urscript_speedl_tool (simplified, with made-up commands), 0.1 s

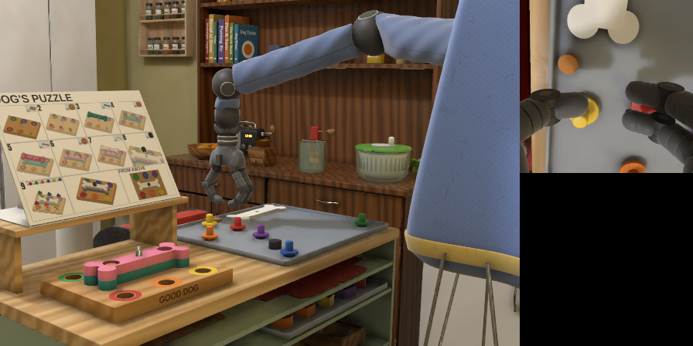R -91 390 1876, 0 100 -1, 85 -1 -53, 32, tips 0 -28 159, 15 26 160, -15 26 160. Base. Camera 1338, 0 15 99, 100 -1 0

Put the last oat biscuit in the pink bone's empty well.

speedl(in_tool([0.048, -0.049, 0.059, -0.03, 0.00, 0.07]), a=5)
rq_move(201)
set_thumb([0.000, 0.000, 0.000])
set_index([0.000, 0.000, 0.000])
set_middle([0.000, 0.000, 0.000])
set_base([0.000, 0.000, 0.00])
